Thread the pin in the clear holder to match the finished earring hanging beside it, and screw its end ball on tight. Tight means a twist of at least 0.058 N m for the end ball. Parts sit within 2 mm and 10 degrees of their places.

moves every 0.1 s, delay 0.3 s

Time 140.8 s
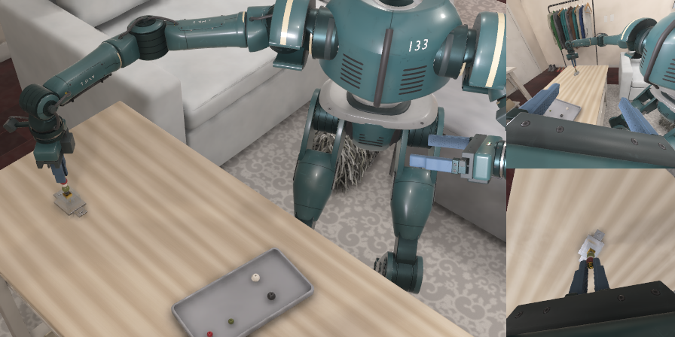C545 R390757504500600500518500598012e439702561 L574697464413525543549534580110e657739477

R500500500500556500500
R500500501500556500500
R500500501500556500500
R501500501501556500500
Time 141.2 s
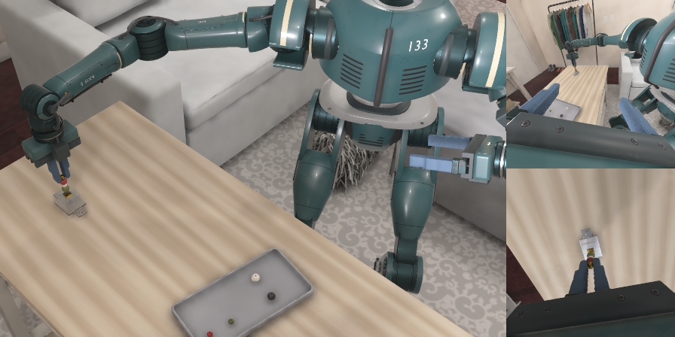C545 R390757504500600500583500555012e439702561 L574697464413525543549533580110e657739477

R501500500501552500500e500498499
R501500500500533500500
R500499500499513499500
hold
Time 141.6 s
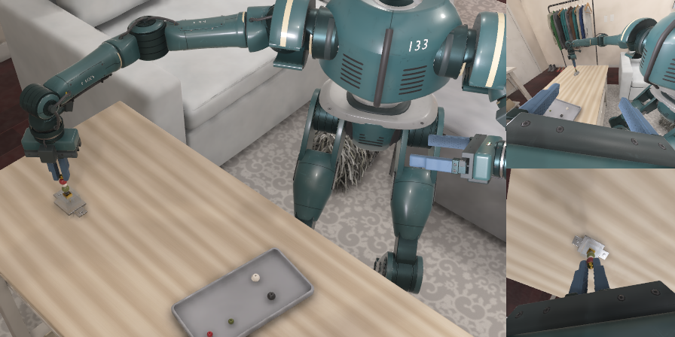C545 R390757504500600501598501478012e439702561 L574697464413525543549533580110e657739477

hold
hold
hold
R501500499
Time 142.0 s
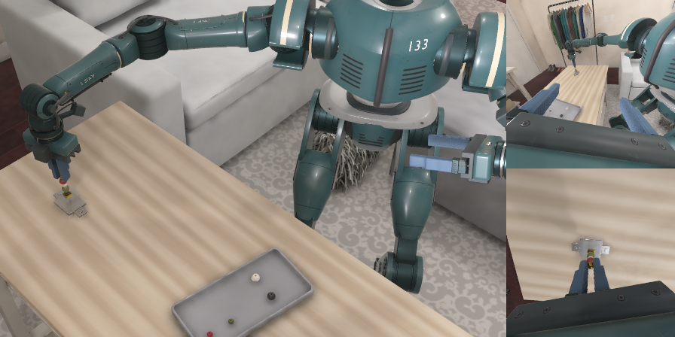C545 R390757504500600500591500459012e439702561 L574697464413525543549533580110e657739477

hold
R501500499500500500500
hold
hold
hold
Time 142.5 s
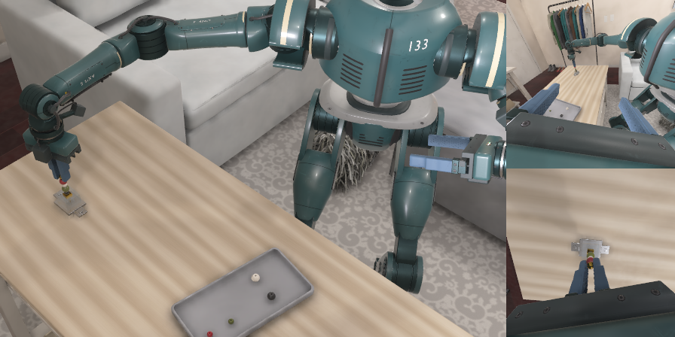C545 R390757504500600500591500459012e439702561 L574697464413525543549533580110e657739477

R500500500500499500510
R500500500500493500500
R500499500500474500500
R500499500500455500500
R500500500500446500500
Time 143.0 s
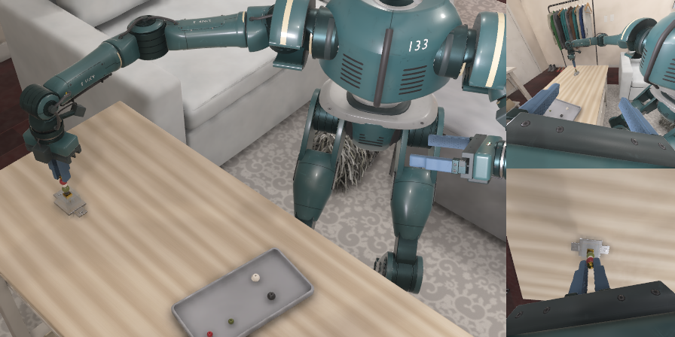C545 R390757504500600500593500463022e439702561 L574697464413525543549533580110e658739477

R500500500500443500500
R500500500500443499500
R500500501500443499500
R500500500500443500500
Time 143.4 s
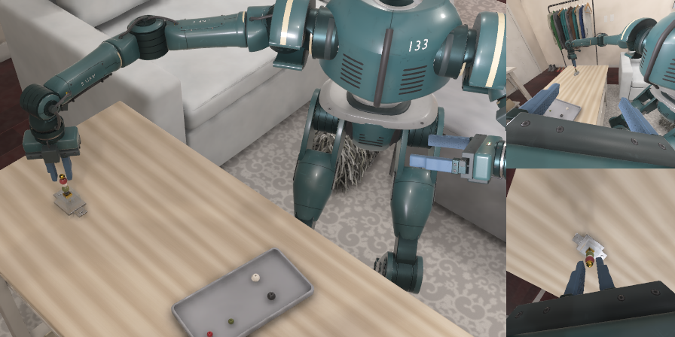C545 R390757504500600500594500533022e439702561 L574697464413525543549533580110e658739477

R500500500500442500500
R500500500500443500500
R500500500500443500500
R500500500500442500500
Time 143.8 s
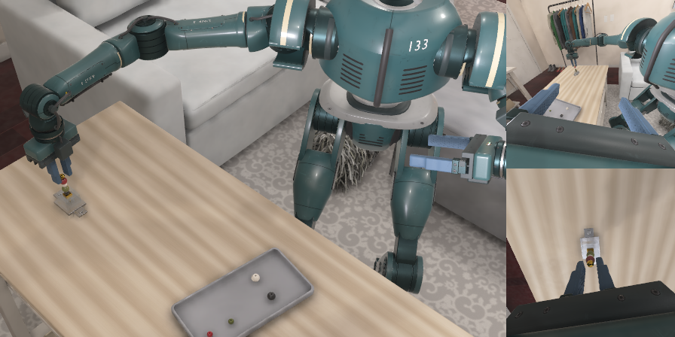C545 R390757504500600500539500592022e439702561 L574697464413525543549534580110e657739477

R500500500500442500500
R500500500500443500500
R500500500500443500500
R500500500500442499500
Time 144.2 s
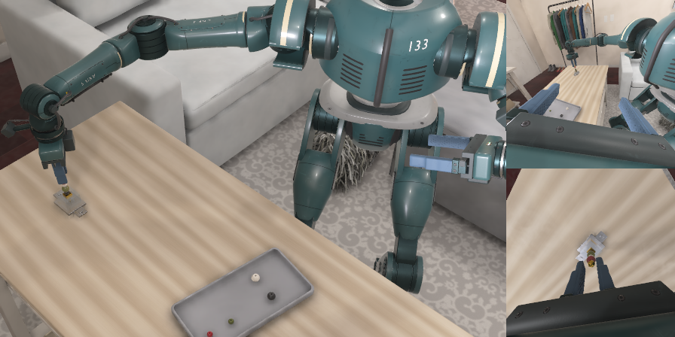C545 R390757504500600500459500591022e439702561 L574697464413525543549533580110e657739477

R500500500500442499500
R500500500500443500500
R500500500500442500500
R499500500500442500500e500496501
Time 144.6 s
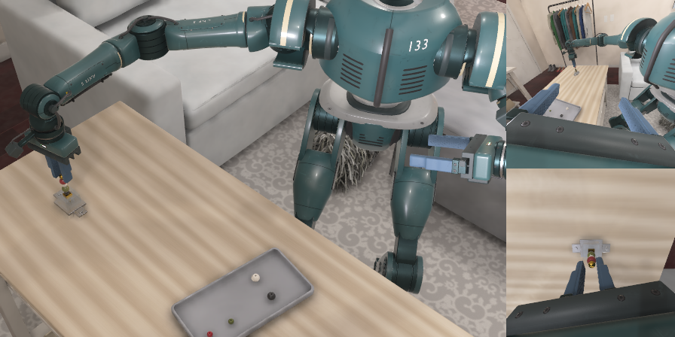C545 R390757504500600500405500532022e439702561 L574697464413525543549533580110e657739477

R500500500500442500500
R500499500500443500500
R500500500500443499500
R500500500500443499500
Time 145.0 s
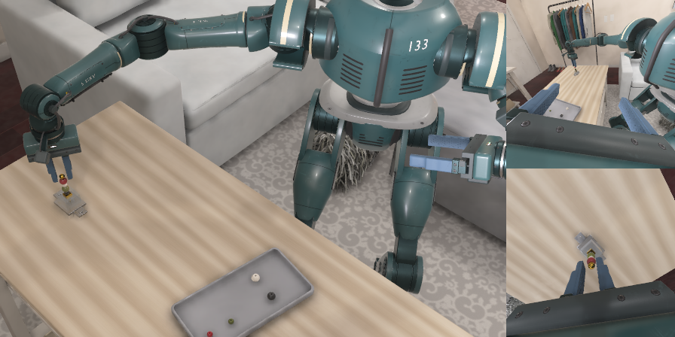C545 R390757504499600500413500451022e439701561 L574697464413525543549533580110e657739477

R500500500500442500500
R500500500500442500500
R500500500500442500495
R500501500501442500500
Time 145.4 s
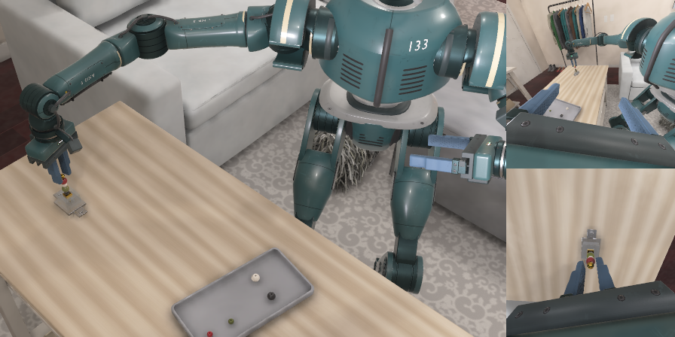C545 R390757504500600500477500403022e439701561 L574697464413525543549533580110e657739477

R500500500500447500500
R500500500500468500495
R500500500500493500500
R500500500500523500496
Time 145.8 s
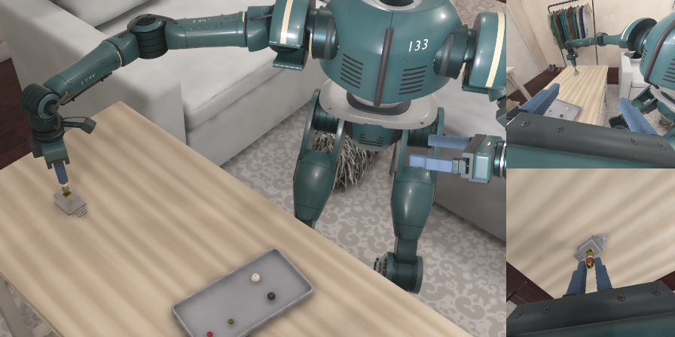C545 R390757504500600500555500416017e439701561 L574697464413525543549533580110e657739477

R500500500500545500500
R500500500500555500500
R500500500500557500505
R501500500500558500500
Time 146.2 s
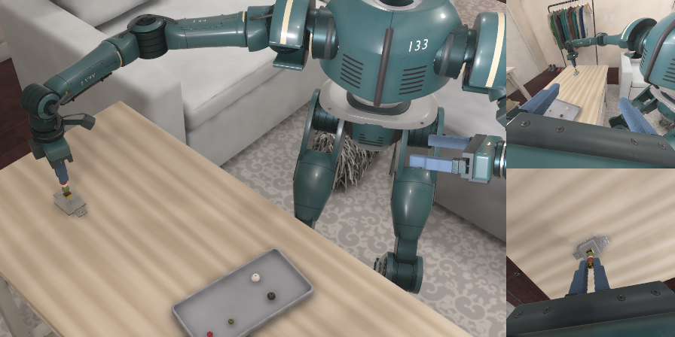C545 R390757504500600500535500406012e439702561 L574697464413525543549533580110e657739477

R501500501500557500500
R500500501500557500500
R500500501500557500500
R500500501500557500500
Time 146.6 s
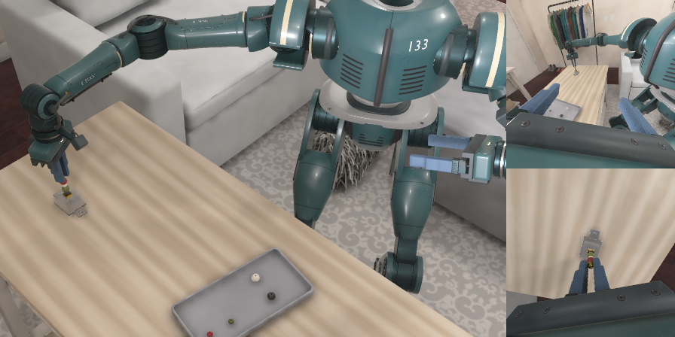C545 R391757504500600500455500411012e439702561 L574697464413525543549533580110e657739477

R500500501500558500500
R500500501500557500500
R501500500500557500500e499497500
R501500500500558500500
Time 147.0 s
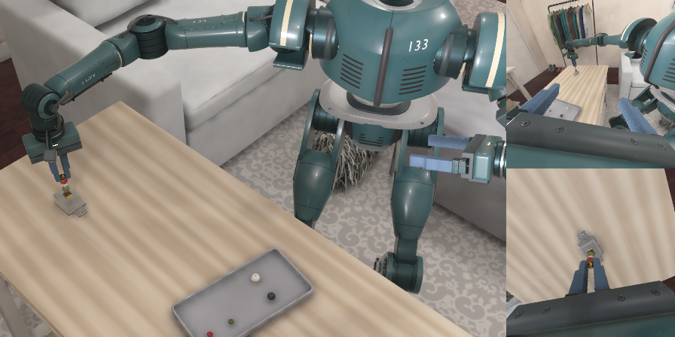C545 R390757504500600500404500473012e439702562 L574697464413525543549533580110e657739477

R500500500500558500500
R500500500500557500500
R500500500500557500500
R500500500500558500500
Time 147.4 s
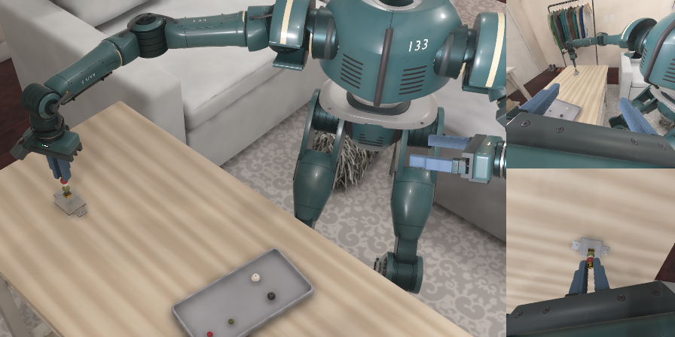C545 R391757504500600500415500552012e439701562 L574697464413525543549533580110e657739477

R500500501500557500500
R500500501501557500500
R500500501501557500500
R500500500500557500500
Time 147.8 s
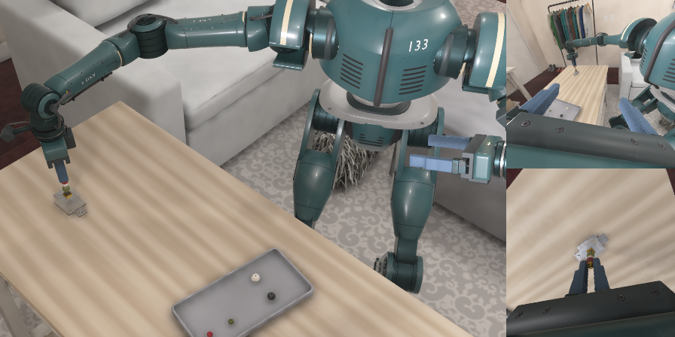C545 R391757504500600499480501598012e439702562 L574697464413525543549533580110e657739477

R500500500500557500500
R500500500500557500500
R500500500501558500500
R500500500501557500500
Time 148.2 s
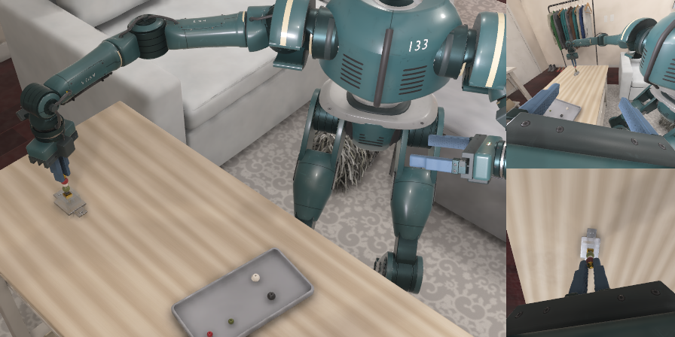C545 R390757504500600499558500581012e439702562 L574697464413525543549534580110e657739477

R500501500500557500500
R500500500500557500500
R500500500500554500500e500496501
R500500500500535500500
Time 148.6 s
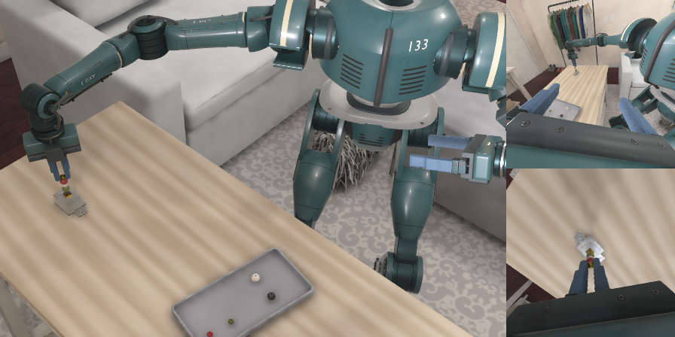C545 R390757504500600500599500512012e439702561 L574697464413525543549533580110e657739477

hold
hold
hold
R500500500500498500510
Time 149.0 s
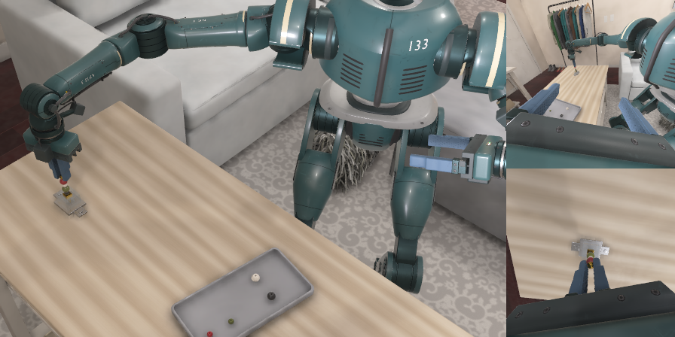C545 R390757504500600500592500462012e439701561 L574697464413525543549534580110e658739477

R500500500500493500500
R500500500500475500500
R500500500500455500500
R500500500500445500500
R500500500500443500500
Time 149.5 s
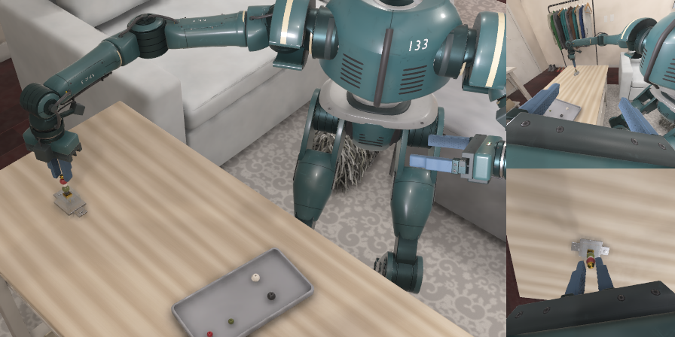C545 R390757504500600500595500469022e439701561 L574697464413525543549533580110e658739477

R501500500500443500500
R501500500500443500500
R500500500500443500500
R499500500500443500500
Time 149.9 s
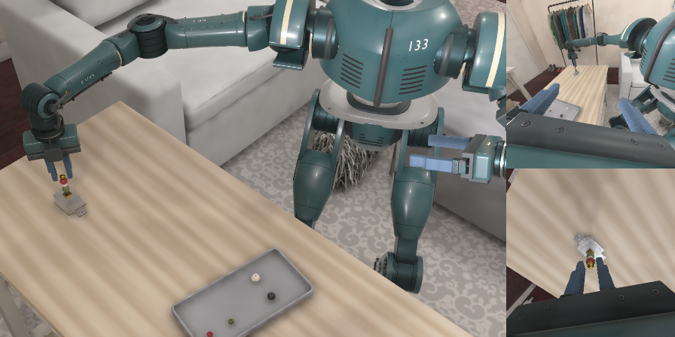C545 R390757504500600500589500545022e439701562 L574697464413525543549533580110e658739477

R500501500500443500500
R500501500500443500500
R500500500500443500500
R500499500500444500500
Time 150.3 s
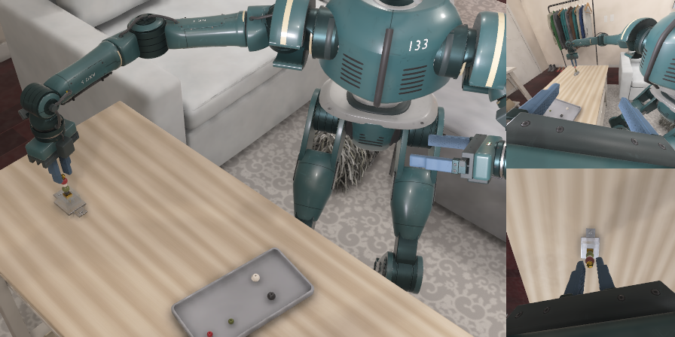C545 R390757504500600500527500596022e439702562 L574697464413525543549533580110e658739477

R500500500500443500500
R500500500500443500500
R500500500500443500500
R500500500500443500500
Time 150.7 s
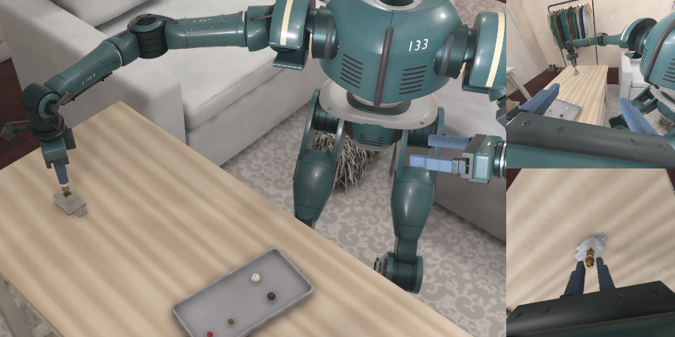C545 R391757504500600500448500586022e439702562 L574697464413525543549533580110e658739477

R500500500500442500500
R500500500500442500500
R500500500500442500500
R500500500501443500500
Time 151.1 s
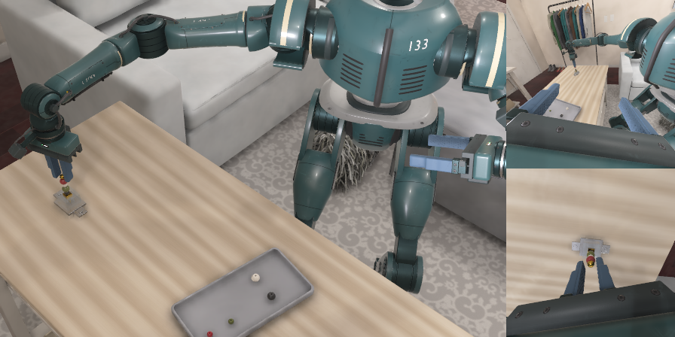C545 R391757504500600500402500521022e439702562 L574697464413525543549533580110e658739477

R500500500501443500500
R500500500500443499500
R500500500500443499500
R500500500500442500500
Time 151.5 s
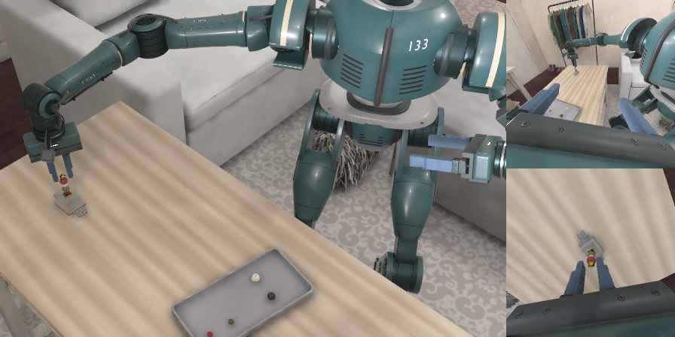C545 R391757504499600500419500442022e439702562 L574697464413525543549534580110e658739477

R500500500500443500500
R500500500500443500495e499496500
R500500500500443500500
R500499500500447500495
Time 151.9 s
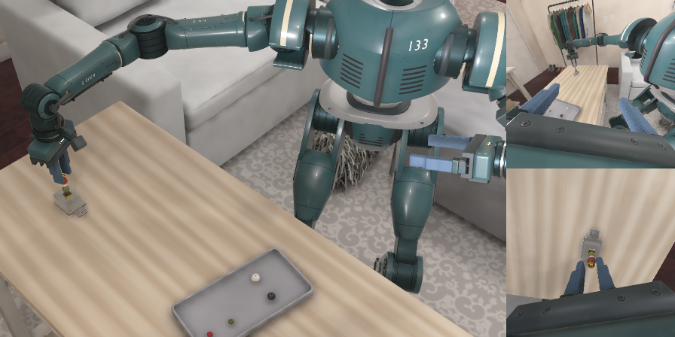C545 R391757504500600500488500401022e439702562 L574697464413525543549533580110e658739477

R500500500501468500495
R500500500500493500500
R500501500500523500496
R499501500500545500500
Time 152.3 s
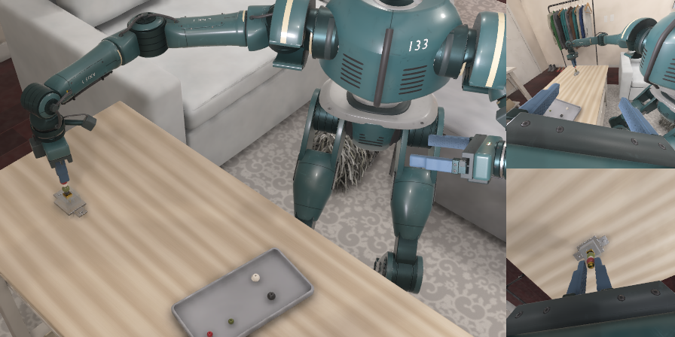C545 R391757504500600500560500420013e439701562 L574697464413525543549534580110e658739477

R499501500500555500496
R500500501500557500500
R500500501500557500500
R500501501500557500500
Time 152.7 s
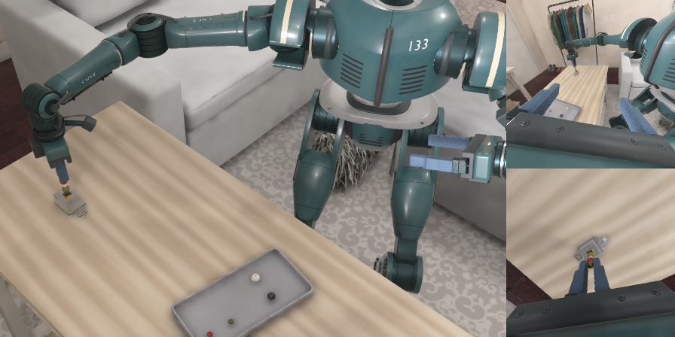C545 R390757504500600500525500403012e439701561 L574697464413525543549534580110e658739477

R500501501501558500500
R500500501501558500500
R500500500500557500500
R500500500500557500500
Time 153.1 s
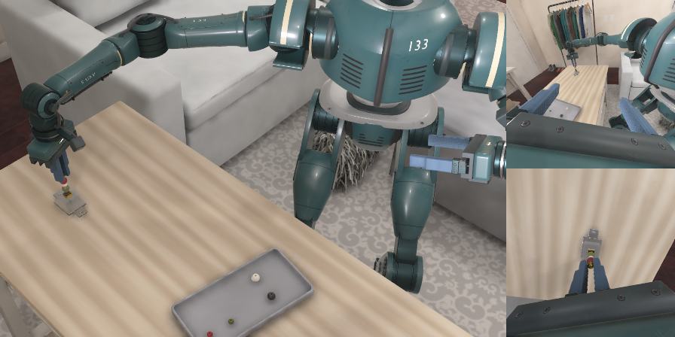C545 R390757504500600499446499416012e439701562 L574697464413525543549533580110e658739477

R500500500500557500500
R500500500500557500500
R500500500500557500500
R500500500500557501500
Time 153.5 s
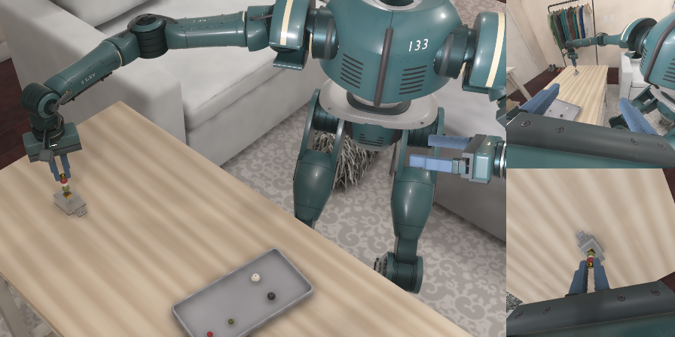C545 R390757505500600500402500482012e439702561 L574697464413525543549533580110e658739477

R500500500500558501500
R500500501500557500500
R500501501500558500500
R500501501501558500500e499497499
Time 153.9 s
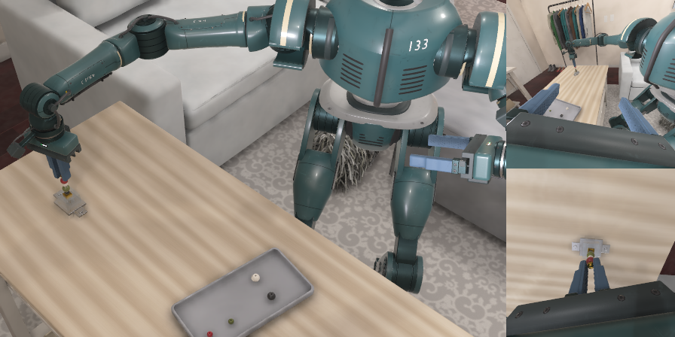C545 R391757504500600500420500560012e439702562 L574697464413525543549533580110e658739477

R500500500501557500500
R499500500500557500500
R500500500500557500500
R500500501501558500500
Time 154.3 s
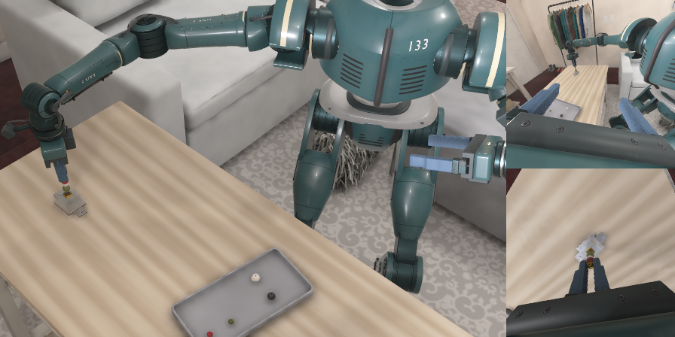C545 R391757505500600500490500600012e439701562 L574697464413525543549534580110e657739477

R500500501501557500500
R500501500500557500500
R500501500500557500500
R500500500500557500500
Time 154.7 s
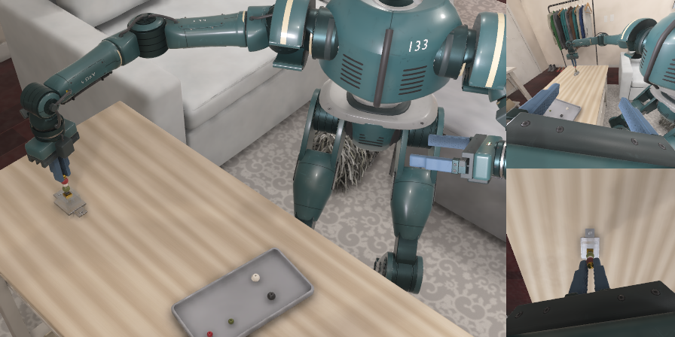C545 R390757505500600500566500575012e439701562 L574697464413525543549533580110e657739477

R500500500500557500500
R500500500500554500500
R500501500500534500500
hold
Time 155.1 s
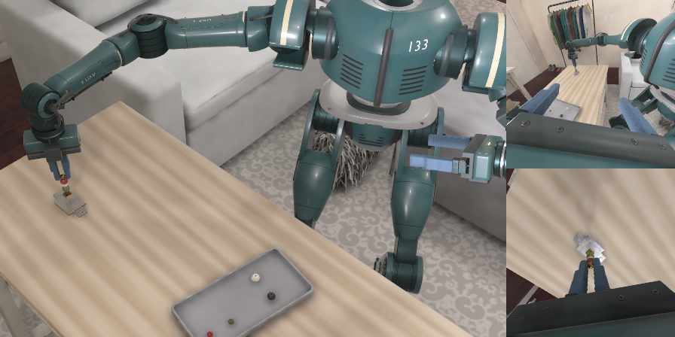C545 R390757505500600500600500502012e439702562 L574697464413525543549534580110e657739477

hold
hold
R500500500501499500510
R500500500501494500509
